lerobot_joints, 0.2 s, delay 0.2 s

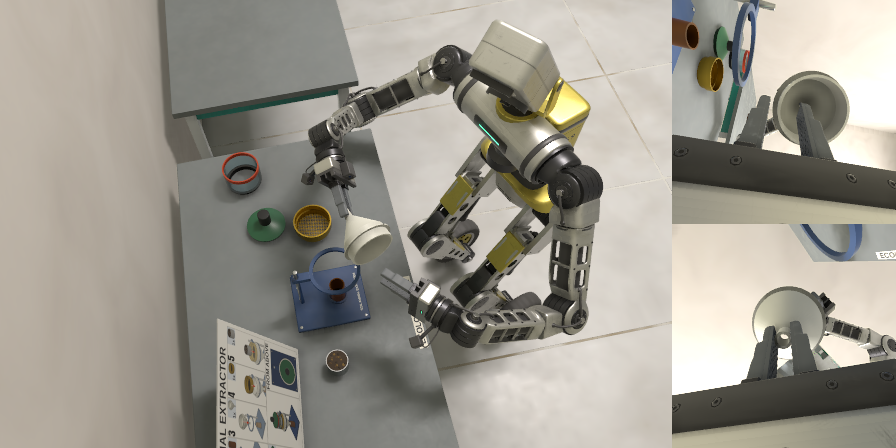R joints 46 29 -28 104 -87 56 88, 500 -22 275, 28 94 -17, -50 0 -86, 15. L joints 24 37 -8 102 -67 57 34, 498 148 225, 38 -93 0, 0 0 100, 31. Torso joints 321. Base. Camera 839 631 1482, -22 -46 -86, -86 52 -6
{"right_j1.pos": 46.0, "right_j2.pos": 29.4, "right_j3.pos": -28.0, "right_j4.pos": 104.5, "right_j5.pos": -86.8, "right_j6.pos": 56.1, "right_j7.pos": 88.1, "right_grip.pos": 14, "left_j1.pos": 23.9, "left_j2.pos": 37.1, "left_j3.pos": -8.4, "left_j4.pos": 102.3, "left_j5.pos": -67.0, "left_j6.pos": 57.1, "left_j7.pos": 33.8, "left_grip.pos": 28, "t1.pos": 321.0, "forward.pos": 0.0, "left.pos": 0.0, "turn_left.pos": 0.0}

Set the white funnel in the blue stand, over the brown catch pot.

{"right_j1.pos": 45.8, "right_j2.pos": 29.5, "right_j3.pos": -27.8, "right_j4.pos": 104.3, "right_j5.pos": -86.5, "right_j6.pos": 56.1, "right_j7.pos": 87.8, "right_grip.pos": 1, "left_j1.pos": 24.1, "left_j2.pos": 36.9, "left_j3.pos": -8.9, "left_j4.pos": 102.6, "left_j5.pos": -67.5, "left_j6.pos": 56.6, "left_j7.pos": 34.2, "left_grip.pos": 28, "t1.pos": 321.0, "forward.pos": 0.2, "left.pos": -0.1, "turn_left.pos": 0.0}
